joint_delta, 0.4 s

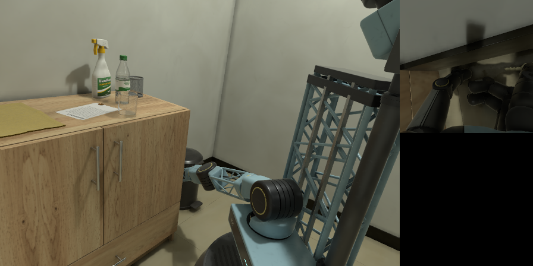R joints 77 108 61 29 -55 29 91, 565 -862 25, 46 -29 -84, -82 -50 -28, 0, tips 0 0 176, 30 123 159, 0 14 133, -30 14 133. Torso joints 8. Camera 470 762 1150, -15 -93 -34, -99 11 12

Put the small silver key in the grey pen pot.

R519491490538504499523500t500499500i500505495m500500499r500500501
